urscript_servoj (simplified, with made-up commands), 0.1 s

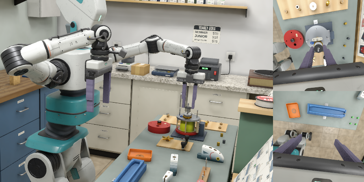R joints -23 109 54 118 121 -106 45, 320 -340 271, 0 0 -100, 0 -100 0, 128. L joints 111 33 -108 75 -71 88 -50, 551 217 160, 0 0 -100, 100 2 0, 35. Torso joints 369. Base. Camera 877 -1585 654, -31 92 -23, 94 33 5
right: servoj([-0.4007, 1.9032, 0.9476, 2.0626, 2.1045, -1.8561, 0.7875])
right: rq_move(0)
left: servoj([1.9287, 0.5699, -1.8901, 1.3058, -1.2478, 1.5362, -0.8656])
left: rq_move(186)
set_torso([0.369])
set_base([0.000, 0.000, 0.0000])

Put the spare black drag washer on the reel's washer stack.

right: servoj([-0.4018, 1.9013, 0.9465, 2.0654, 2.1024, -1.8544, 0.7880])
left: servoj([1.9198, 0.5748, -1.9239, 1.3259, -1.2469, 1.4926, -0.8614])
left: rq_move(193)
set_torso([0.370])
set_base([0.000, 0.000, 0.0002])
